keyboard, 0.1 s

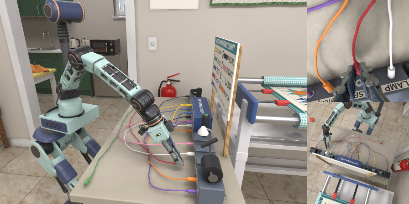R 97 499 679, 49 87 -8, 14 1 99, 11. Base. Camera 548, 0 35 94, 100 0 0

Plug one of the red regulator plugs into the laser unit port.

> d5 s3 x11
